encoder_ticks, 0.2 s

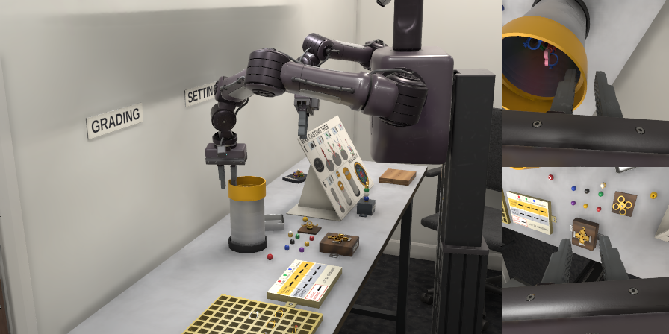R joints 121 81 -103 136 -75 30 -26, 342 -194 302, 0 45 -89, -3 -89 -45, 30. L joints 104 11 -113 80 -62 20 -106, 534 -15 188, 0 -18 -98, 100 4 0, 20. Torso joints 826. Base. Camera 134 1566 696, 20 -94 -27, -98 -20 -2
3429,2974,875,3596,1198,2389,1755,30,3234,2177,761,2955,1345,2281,841,20,826,0,0,2048

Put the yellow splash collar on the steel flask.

3429,2974,875,3597,1197,2389,1755,30,3252,2181,771,2962,1330,2294,844,20,826,0,0,2048
